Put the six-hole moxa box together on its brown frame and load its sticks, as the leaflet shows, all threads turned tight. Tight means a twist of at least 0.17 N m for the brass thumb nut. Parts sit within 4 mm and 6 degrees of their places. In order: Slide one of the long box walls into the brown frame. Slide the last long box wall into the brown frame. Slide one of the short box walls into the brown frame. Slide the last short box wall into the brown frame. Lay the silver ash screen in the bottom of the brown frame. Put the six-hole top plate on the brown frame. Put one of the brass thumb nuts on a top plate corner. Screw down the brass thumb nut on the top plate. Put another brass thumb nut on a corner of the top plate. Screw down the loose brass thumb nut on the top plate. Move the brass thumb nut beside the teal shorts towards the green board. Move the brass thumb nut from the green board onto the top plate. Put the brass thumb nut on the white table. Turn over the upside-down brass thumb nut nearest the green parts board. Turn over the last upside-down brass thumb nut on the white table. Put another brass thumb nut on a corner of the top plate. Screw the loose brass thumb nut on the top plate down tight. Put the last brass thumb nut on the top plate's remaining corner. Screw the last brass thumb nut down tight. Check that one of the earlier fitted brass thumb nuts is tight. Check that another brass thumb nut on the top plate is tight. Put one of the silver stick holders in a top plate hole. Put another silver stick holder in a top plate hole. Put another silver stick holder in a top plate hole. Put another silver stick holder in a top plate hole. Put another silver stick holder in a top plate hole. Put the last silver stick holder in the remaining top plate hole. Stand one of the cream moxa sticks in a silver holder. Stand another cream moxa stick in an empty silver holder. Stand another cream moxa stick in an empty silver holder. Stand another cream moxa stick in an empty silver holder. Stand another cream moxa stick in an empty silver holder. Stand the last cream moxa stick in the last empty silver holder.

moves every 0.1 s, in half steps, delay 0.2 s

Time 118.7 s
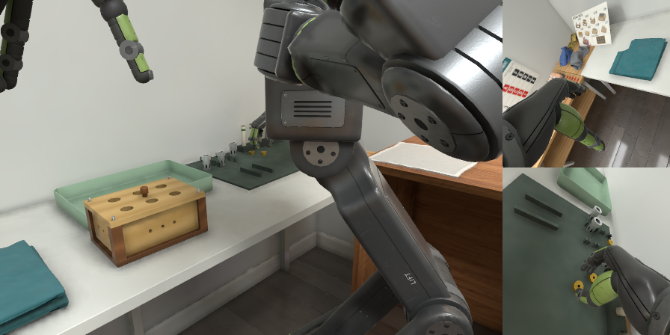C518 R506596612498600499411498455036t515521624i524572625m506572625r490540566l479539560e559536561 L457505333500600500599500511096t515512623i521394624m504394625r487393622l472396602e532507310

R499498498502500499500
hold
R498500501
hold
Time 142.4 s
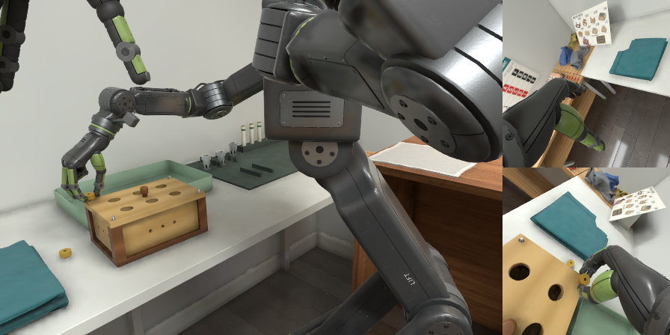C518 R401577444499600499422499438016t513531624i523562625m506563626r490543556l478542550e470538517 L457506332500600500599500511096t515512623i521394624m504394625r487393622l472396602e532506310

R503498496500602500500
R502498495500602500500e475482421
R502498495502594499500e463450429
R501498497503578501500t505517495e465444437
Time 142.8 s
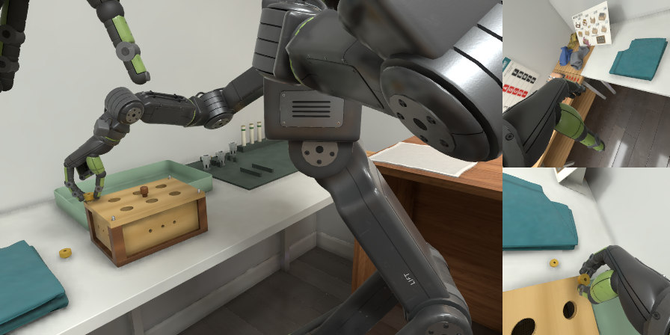C518 R401577444499600498400499507017t513531624i523562625m506563625r490543556l478542550e470543506 L457505332500600500599500511096t515512623i521394624m504394625r487393622l472396602e532506310

R501496497501556502500e478458451
R502496499500526500500
hold
hold
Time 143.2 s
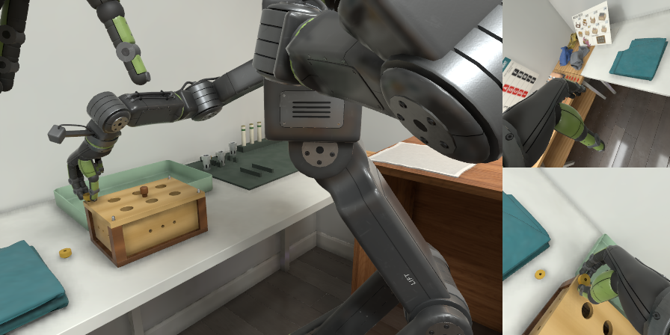C518 R401578444498600499421499561017t513531624i523562625m506563625r490543556l478542550e464534494 L457506332500600500599500511096t515512623i521394624m504394625r487393622l472396602e532507310

R501498502499494498500t503513496i499494498m500493497
R501498502499482498500t501504499i500498499m500498499e494486519
R501496502499458498500t500499500i500501500m500501500e487462551
R501496502499432498500t499497500i500503500m500504500
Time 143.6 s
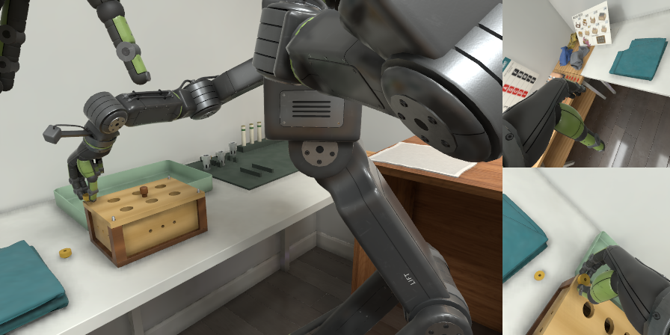C518 R401578443499600499421500562017t514530624i523562625m506563625r490543556l478542550e463533494 L457505332500600500599500511096t515512623i521394624m504394625r487393622l472396602e532506310

R501496502497416499500t499496500i500505500m500505500
R502498504498406501500t500495500i500506500m500507500r500498503l500499503
R503498505500402500500m500504500e514486573
R503498505500404500500t501498500r500498507l501498506
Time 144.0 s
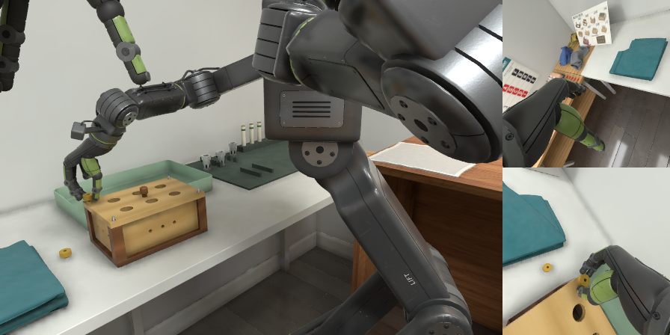C518 R401577443500600498402500520024t514527624i523565625m506566625r490543556l478542550e463528507 L457506332500600500599500511096t515512623i521394624m504394625r487393622l472396602e532506310

R502498504498410501500t501500500r500500504l500499503
R501498502498420501500r500500503
R501498502497424499500r500500502l500500502
R499498503497426499500
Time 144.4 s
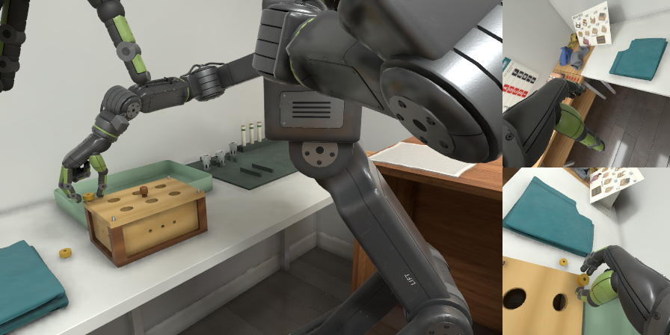C518 R401577444500600499413499451031t515524624i524569625m506570625r490541562l478540556e465525520 L457505332500600500599500511096t515512623i521394624m504394625r487393622l472396602e532507310

R499498503498428501500t500502500i500499500m500497500r500499503l501499503
R501500502500426500500t500505500i500491500m500495500
R503500501500424500500t500505500m500495500
R503500501498440501500t500505500i500496500m500495500
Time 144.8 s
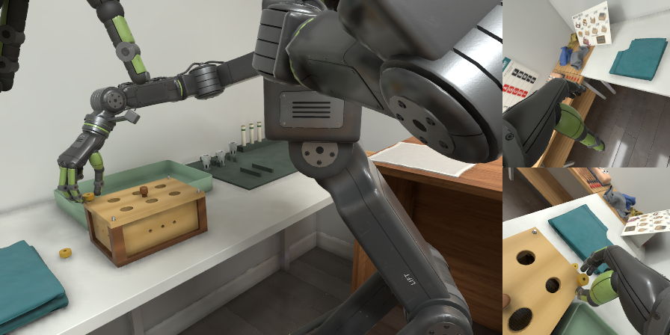C518 R400577444499600498452498412030t515524624i524569625m506570625r490541565l478539558e465525519 L457505332500600500599500511096t515512623i521394624m504394625r487393622l472396602e532507310

R504500503498466501500t500504500i500501500m500495500
R502498504500490500500t500505499i500497499m500498499
R501498502500510500500t501510497i499493498m500497498r500500498l500501498
R501498502503536501500t501511496m500496497r500500497l501500497e510498533
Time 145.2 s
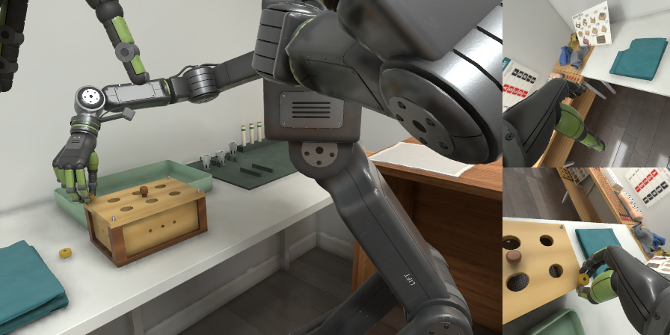C518 R400577444499600498492498400020t515529625i524564626m506563626r490540566l479539559e462525510 L456506332500600500599500511096t515512623i521394624m504394625r487393622l472396602e532507310

R504498503503562501500t501512496i499493498m500495498l501501497
R504498503500574500500t501511497r500500497l501501497
R503498501498576501500t501512497i499492498m500494498r500500497e513502536
R504496498498578501500t502514496i498491498m500493498r500500497l500500498e513516518
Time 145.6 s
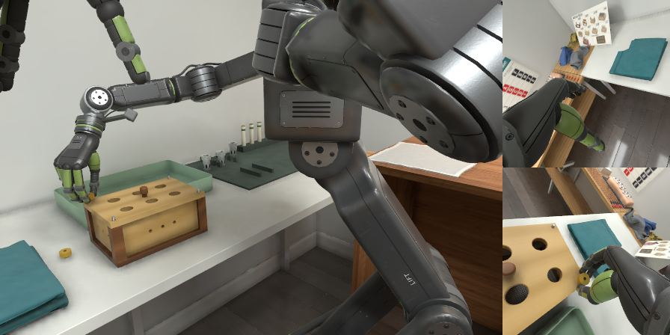C518 R400577444500600499467499405017t515531624i524563625m506563624r490540563l479539557e464525516 L457505332500600500599500511096t515512623i521394624m504394625r487393622l472396602e532506310

R504496498500580500500t502516495r500500497l500500498
R502498499500582500500t503516495l500500498
R502498499500586500500i498491497m499493497r500501497l500501498
R502496499500594500500t504516495
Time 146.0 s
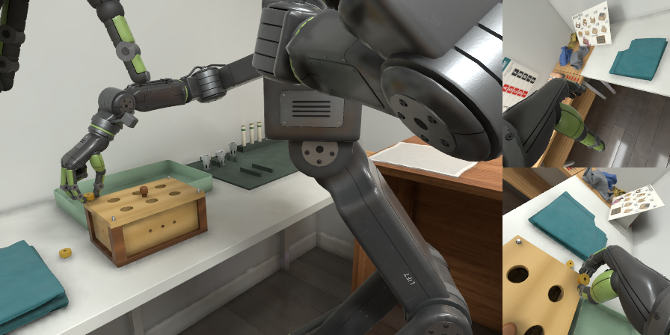C518 R401577444500600498421499439017t514530624i524562625m507563625r491540560l479540554e466527521 L457505332500600500599500511096t515512623i521394624m504394625r487393622l472396602e532506310

R502498499500600500500
R502498499502602499500r499501499l500501499e481506416
R502496499502596499500e474476415
R502496499502582499500e477464422
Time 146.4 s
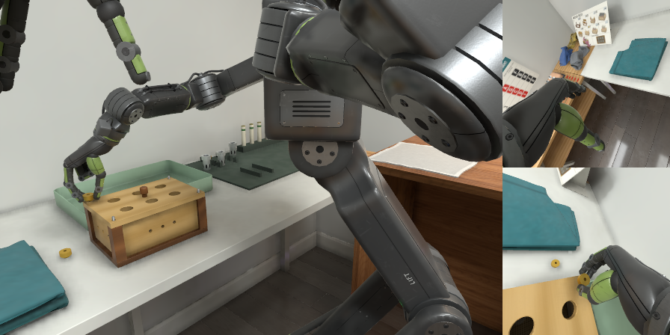C518 R401578444499600497400499503017t514530624i524562625m506562625r491541557l479541552e465531512 L457505332500600500599500511096t515512623i521394624m504394625r487393622l472396602e532506310

R502496499502562499500r500502499e484468436
R500496500502532499500
R501496502
hold
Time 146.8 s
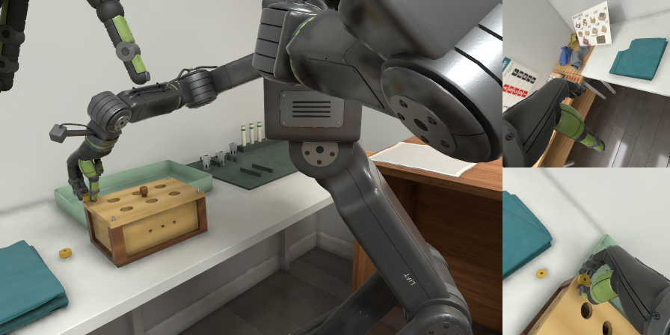C518 R401578443499600498420500560017t514530624i524562625m506562625r490542556l478542551e461526497 L457506332500600500599500511096t515512623i521394624m504394625r487393622l472396602e532507310

hold
R502496499499494498500t502510498i499495499m500497499
R502496499500484500500t500502500i500499500m500499500
R502494499500458500500t500498500i500502500m500502500
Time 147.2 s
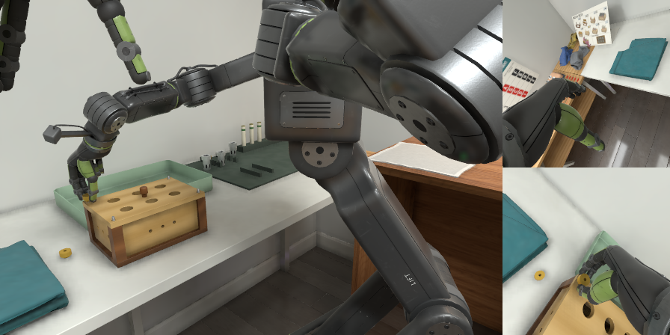C518 R401578443499600498422500562017t514530624i524562625m506562625r490543556l478542551e460526495 L457505332500600500599500511096t515512623i521394624m504394625r487393622l472396602e532507310

R503494501500432500500t500496500i500504500m500504500e502486564
R504496503500416500500t500495500i500507500m500506500r500499501l500499501
R504500503499406498500t500495500m500505500r500499502
R504500503499402498500t501498500r500498506l500498505e515486571
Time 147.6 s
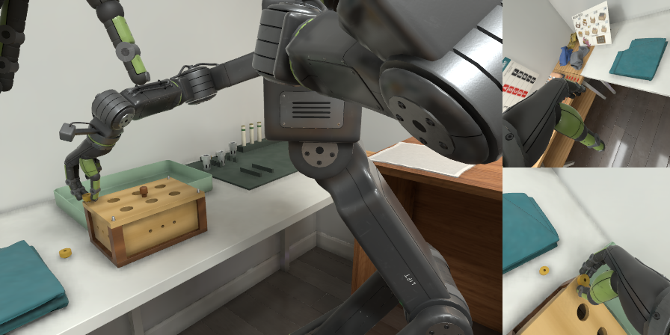C518 R401577443499600498407500536022t514527624i524564626m506565625r490543556l478542551e461524504 L457506332500600500599500511096t515512623i521394624m504394625r487393622l472396602e532507310

R504498503498404501500r500499504l500499504
R502498504498414501500r500499507l501498504e509480540
R500500504497424499500m501500500l501499504e502476521
R502500504499430498500r500499503
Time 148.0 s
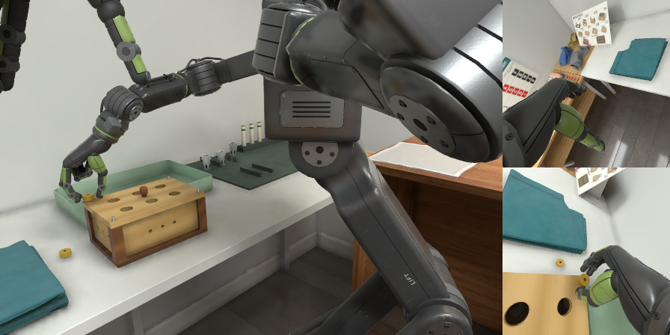C518 R401577443499600499406499465031t515524624i524570626m506570625r490541561l478540555e463521519 L457505332500600500599500511096t515512623i521394624m504394625r487393622l472396602e532507310

R501498502498432501500r500500502
R501498502497432499500
R502498504499432498500t500505500i500494500m500496500l500500501
R501500502500426500500
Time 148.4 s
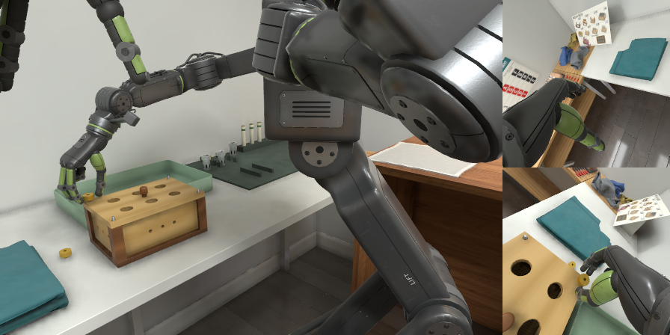C518 R401577443499600499438498422031t515524624i524570626m507570625r490540565l479539559e464519521 L457506332500600500599500511096t515512623i521394624m504394625r487393622l472396602e532507310

R501502502498430501500t500505500i500494499m500495500
R503500501498454501500t500504500i500495499m500495500
Rt500504500i500499500m500495500
R503498501501504502500t500504499i499498500m500499500r500500499
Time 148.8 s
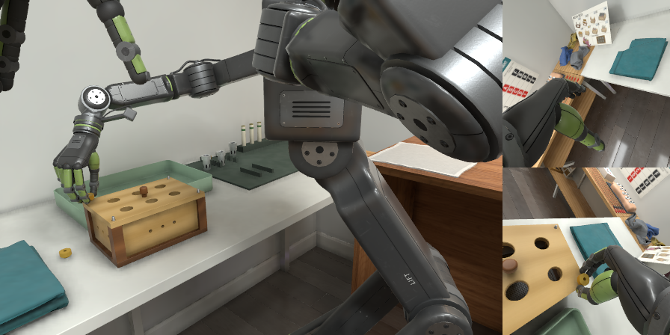C518 R400577444500600498485498401022t515528624i524564626m507565625r490540566l479539560e462523512 L457506332500600500599500511096t515512623i521394624m504394625r487393622l472396602e532507310

R502498504503524501500t501511497i499495499m499498498r500500497l501501498
R502498504503550501500t501512496i499494498m499497497e508488543
R501498502500568500500t501512497i499492498m500494498r500500497l501500497
R503498501498570501500t501512497r500500497l500500497
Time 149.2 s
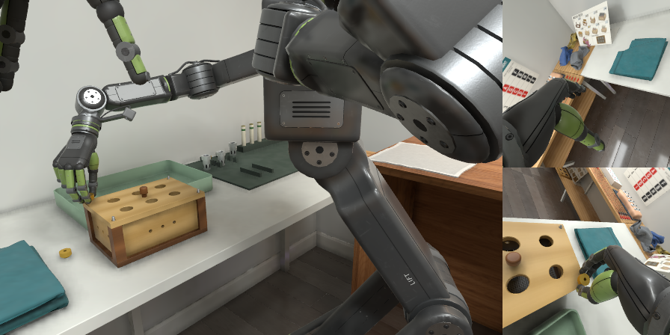C518 R400577444499600499485499401019t515530624i524563626m506564625r490540565l479539559e462523512 L457505332500600500599500511096t515512623i521394624m504394625r487393622l472396602e532507310

R503496501498568501500t502514496i499491497m500493498r500500497
R503498501498568501500t502516495i498491497m499492497r500500497l500500498e503488514
R503498501500570500500i498490497r500500497l501501498
R503498501500574500500t503517495i498491497l501501498
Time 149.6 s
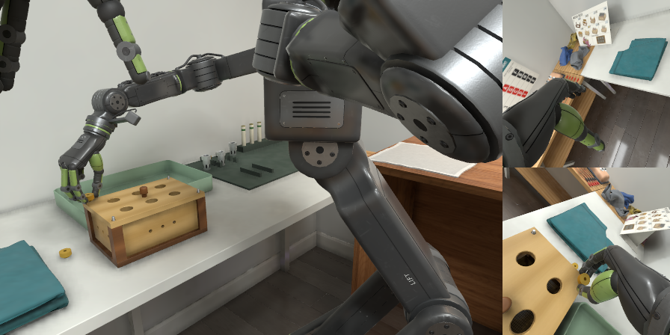C518 R401577443499600499439498421017t514531624i524562626m507563625r490540561l479539555e463518521 L457505332500600500599500511096t515512623i521394624m504394625r487393622l472396602e532507310

R502496499500578500500t503516495r500501497l500501498
R502496499500588500500
R502498499500596500500e484512436
R502496499500600500500r499501499l500501499
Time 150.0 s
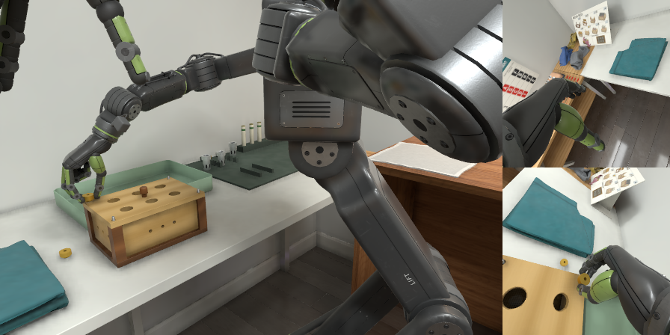C518 R401577443500600498407499464017t515531624i524562625m506563625r491541558l479540553e463519519 L457506332500600500599500511096t515512623i521394624m504394625r487393622l472396602e532507310

R502496499500600500500
R502496499500586500500e489508414
R502496499502564499500r500501499
R502496499502536499500
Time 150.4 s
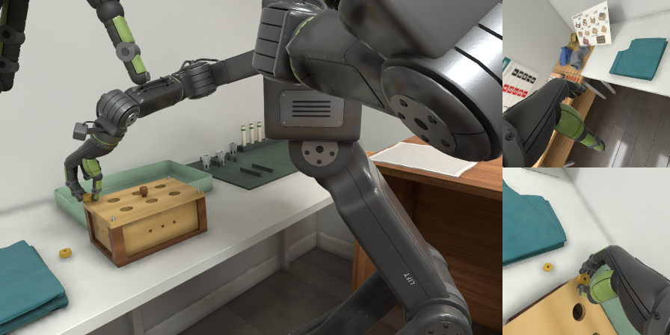C518 R401578443499600497407500536017t515531624i524562625m506562625r490542557l478541552e460523504 L457506332500600500599500511096t515512623i521394624m504394625r487393622l472396602e532506310

hold
hold
R503496501500494500500t502512497i499493498m500495498
R502496499500484500500t501503499i500498499m500498499
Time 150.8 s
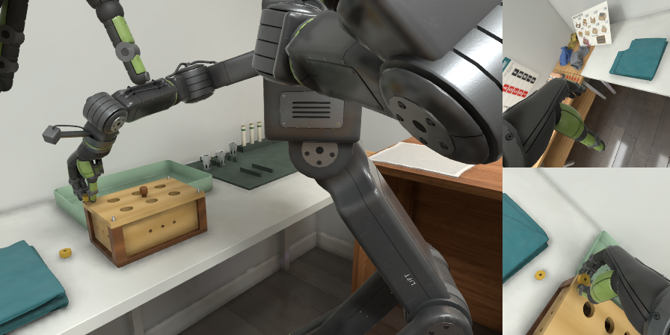C518 R401578443499600498422500562017t514531624i524562625m506563625r490543556l478542551e460523495 L457506332500600500599500511096t515512623i521394624m504394625r487393622l472396602e532507310

R500496500500458500500t500499500i500501500m500501500
R501494502500432500500t500497500i500503500m500504500
R504496503499416498500t499495500i500506500m500506500r500500501e506482575
R504498503499406498500t500495500i500506500m500506500r500497503l500498504
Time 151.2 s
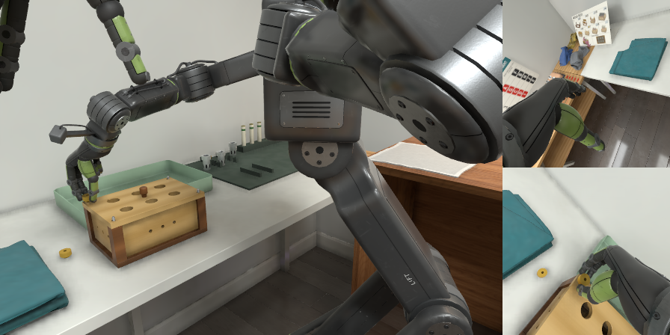C518 R401578443499600499413500549019t515529624i524563625m505563625r490543556l478542551e460523499 L457506332500600500599500511096t515512623i521394624m504394625r487393622l472396602e532507310

R502498504497402499500r500498506l500499503
R503500505497404499500t500499500m501501500r500499504l500499506e512482556
R502498504498414501500r500500503l501499504e505470538
R502498504498426501500r500500502l501499504
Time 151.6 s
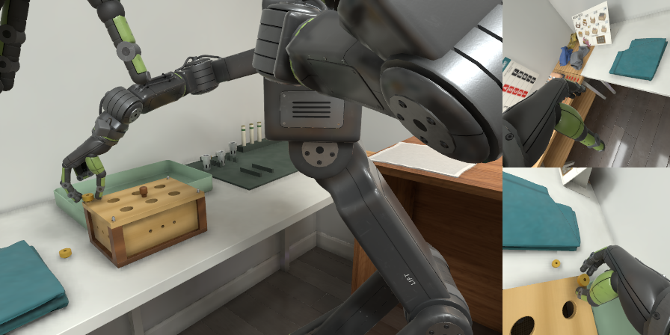C518 R401577443500600499401500483031t515524624i524569625m506570625r490540559l478540554e462520515 L457505332500600500599500511096t515512623i521394624m504394625r487393622l472396602e532507310

R500498504498430501500r500500502
R499498503497432499500r500500502
R501498502497434499500r500500502
R501498502500432500500t500505500i500495500m500495500r500500502
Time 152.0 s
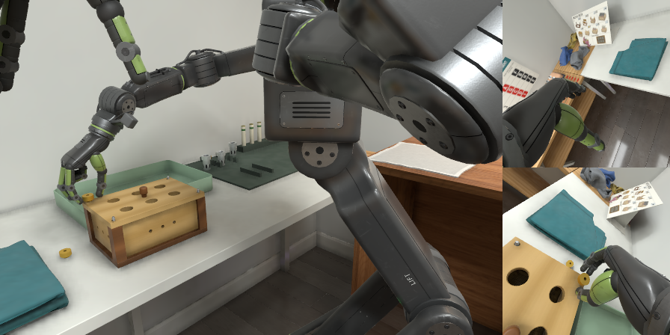C518 R401577443499600499433499426031t515524624i524570625m507570625r490540563l479539559e463516521 L457506332500600500599500511096t515512623i521394624m504394625r487393622l472396602e532507310

R501500502500428500500r500500502
R503500501498432501500t500505500i500495500m500495500
R503500501498452501500t500505500i500495500m500495500
R503498501501478502500
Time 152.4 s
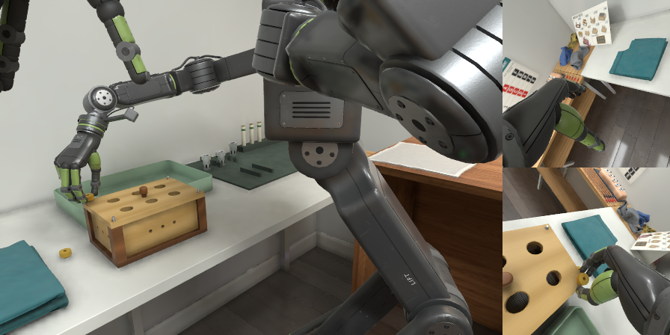C518 R400577443500600499472499404024t515527624i524566625m507566625r490540565l479539559e462521515 L457505332500600500599500511096t515512623i521394624m504394625r487393622l472396602e532507310

R504498503501502502500t500504499i499498499m500499499
R502498504500522500500t501511496i499496498m500497498r500500498l500500498
R502500504502546499500t502517494i498493497m499494497r500500497e508486539
R502498504503566501500m499493497r500500497l501500497
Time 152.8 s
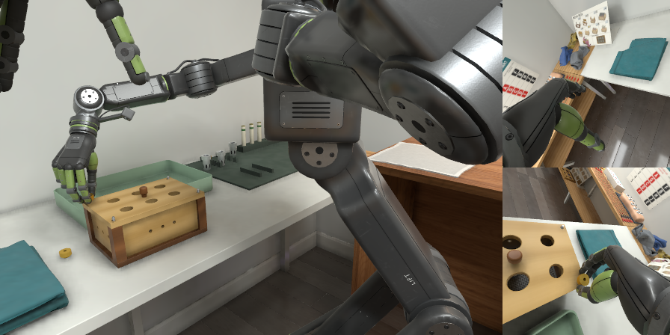C518 R400577443499600498491498400019t515529625i524563626m507563625r490540566l479539559e461522511 L456506332500600500599500511096t515512623i521394624m504394625r487393622l472396602e532507310

R503496501501570502500i499492498m499492498r500500497
R503498501498568501500i499491498r500500497l501501498e507484528
R503498501497568499500r500500497l500500498e507504514
R503498501499570498500m500493497r500500497l500500498
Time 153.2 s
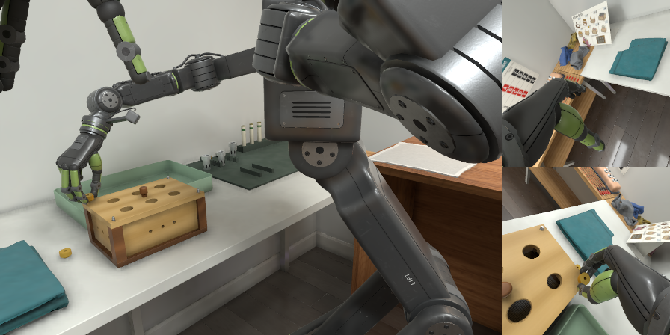C518 R400577443499600499450499413017t515531624i524563625m506563625r490540563l479539556e463518519 L457505332500600500599500511096t515512623i521394624m504394625r487393622l472396602e532507310

R502498499500576500500
R502498499501580502500r500501497l500501498
R502496499500590500500
R502496499500598500500
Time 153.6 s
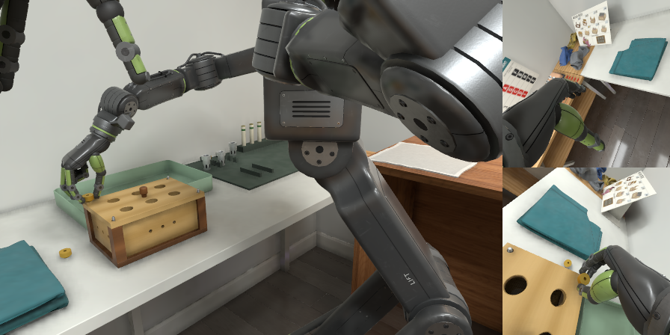C518 R401578443500600498413499450017t515531624i524563625m506563625r490540559l479539554e463518520 L457506332500600500599500511096t515512623i521394624m504394625r487393622l472396602e532506310

R502498499500602500500r499501499l500501499
R502496499502598499500e487512410
R502496499502586499500
R502496499502568499500r500501499l500501499
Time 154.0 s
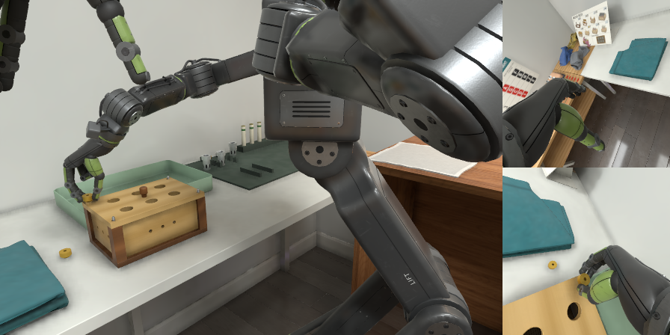C518 R401578443499600497402500518017t514531624i524562625m506563625r490541557l479541552e461523509 L457505332500600500599500511096t515512623i521394624m504394625r487393622l472396602e532506310

R503496501502536499500
hold
R503496501500502500500
hold
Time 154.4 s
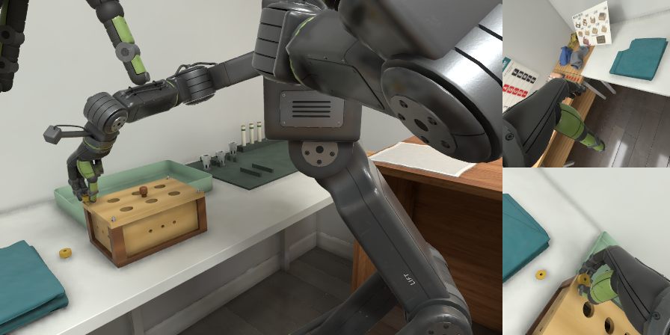C518 R401578443499600498422500562017t514531624i524562625m506563625r490542556l478542551e460524495 L457506332500600500599500511096t515512623i521394624m504394625r487393622l472396602e532506310

hold
hold
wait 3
R503494501500494500500t502511497i499495498m500495498r500501500
R502494499500482500500t501503499i500498499m500498499r500501500
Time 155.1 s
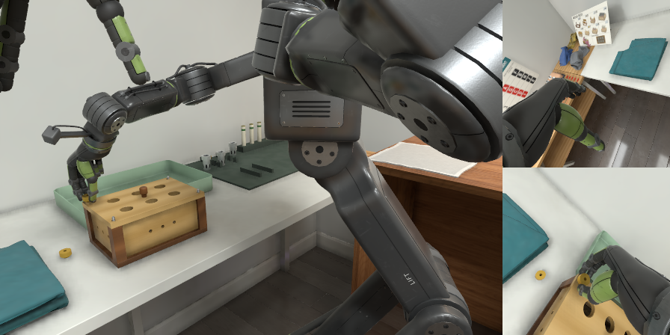C518 R401578443499600498422500563017t514531624i524562625m506563625r490542556l478542551e460524495 L457506332500600500599500511096t515512623i521394624m504394625r487393622l472396602e532506310

R501494502500458500500t500499500i500501500m500501500r500499500e498486541
R501494502498432501500t499497500i500503500m500504500r500499500
R502494504497416499500t499495500i500507500m500506500
R503498505499406498500t500495500m500506500r500499502l500499501
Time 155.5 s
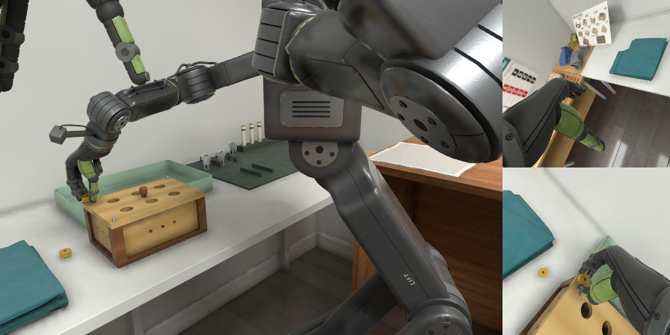C518 R401578442499600498413500549019t515529624i524563625m506563625r490542556l478542551e460523499 L457506332500600500599500511096t515512623i521394624m504394625r487393622l472396602e532507310

R503498505500402500500t501497500r500499506l501498505e514484569
R504500503500404500500m501501500r500499505l500498504
R503498501498414501500l501498505e508476539
R502500504498424501500r500500502l500499504
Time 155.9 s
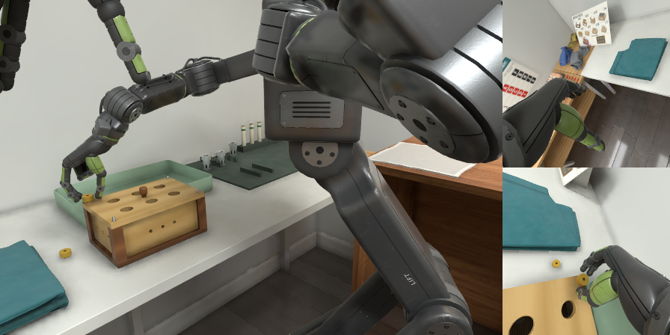C518 R401577443500600499402500482031t514524624i524570625m506570625r490541558l478541553e462520516 L457505332500600500599500511096t515512623i521394624m504394625r487393622l472396602e532506310

R500498504497432499500r500500502l501500504
R499498503497434499500r500500502l500500502
R499498503498434501500r500500502
R504500503500432500500t500507500i499492500m500496500r500500503
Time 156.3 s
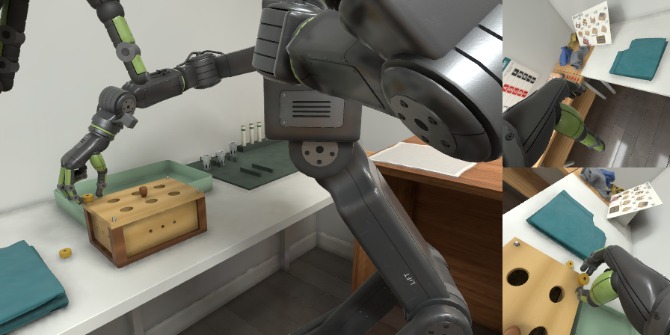C518 R401577443500600498432499426031t515524624i524570625m507570625r490540563l479539559e463517521 L457506332500600500599500511096t515512623i521394624m504394625r487393622l472396602e532506310

R503500501500426500500t500509500i499491500
R501500502498430501500t500504500i500495500m500496500
R503500501498452501500t500503500i500501499m500496500
R504498503501478502500t500498500m500496500
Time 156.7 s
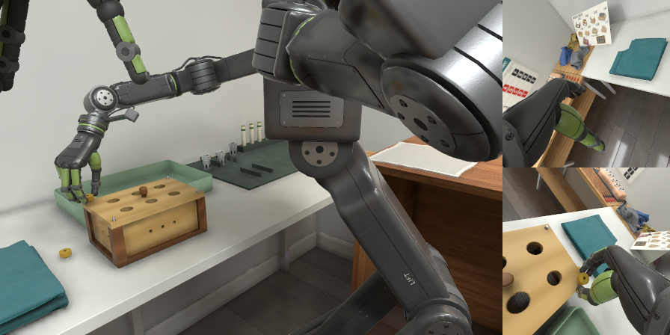C518 R400577443500600499471499404022t515529624i524566626m507567625r490540566l478539559e462521515 L457505332500600500599500511096t515512623i521394624m504394625r487393622l472396602e532506310

R504498503501500502500t500499500i500499500m500501500
R502498504500522500500t501506499i499495500m500498499r500500499
R502500504502548499500t501512497i499492499m499495498r500500497l501500497e506486539
R502498504503566501500t501515496i499492498m499493498
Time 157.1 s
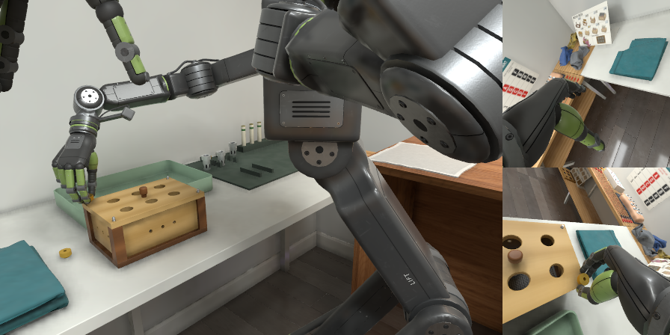C518 R400577443499600498491498400022t515529624i524566625m507565625r490540566l478539559e461522510 L456506332500600500599500511096t515512623i521394624m504394625r487393622l472396602e532506310

R504498503500570500500t501513496r500500497
R503498501498568501500t502514495i499491497m500493497r500500497l501501498e507486528
R503498501498568501500r500500497l501501498e508506516
R503498501500570500500r500500497l500501498
